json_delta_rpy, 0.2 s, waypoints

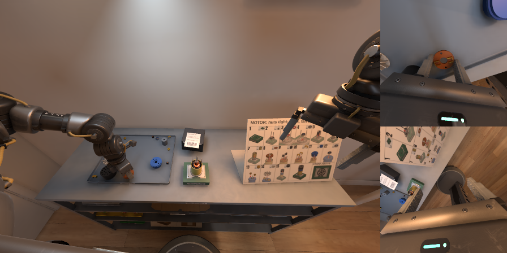R 359 -267 339, 0 0 -100, -63 -77 0, 110. L 396 337 16, 0 0 -100, -59 -81 0, 49. Base. Camera 133 9 590, 73 8 -67, 11 -99 0

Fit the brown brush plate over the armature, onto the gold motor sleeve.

{"right": {"position": {"x": -0.1, "y": 0.1, "z": -0.5}}, "left": {"position": {"x": 3.5, "y": -28.6, "z": 27.4}, "rotation": {"roll": 0.0, "pitch": 0.0, "yaw": -7.0}, "grip": 0.35}}
